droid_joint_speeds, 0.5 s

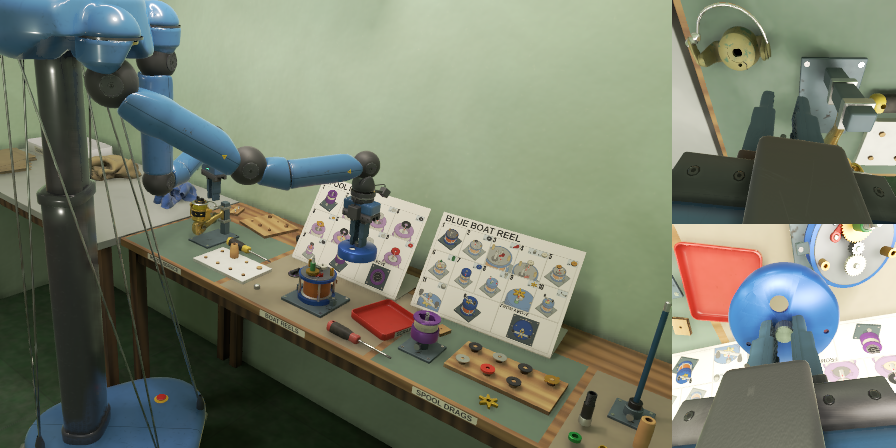R joints -15 52 45 0 -97 145, 687 -53 214, 0 0 -100, -77 64 0, 18. L joints 65 -6 118 0 -112 -25, 210 491 129, 0 0 -100, 63 -77 0, 21. Torso joints 749. Base. Camera 491 -1579 862, 8 93 -36, 100 -5 8

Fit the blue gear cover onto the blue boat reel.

[-0.04, -0.17, 0.34, 0.00, -0.17, 0.04, 1.00, 0.00, 0.00, 0.00, 0.00, 0.00, 0.00, 0.78, 0.000, 0.000, 0.000, 0.000]
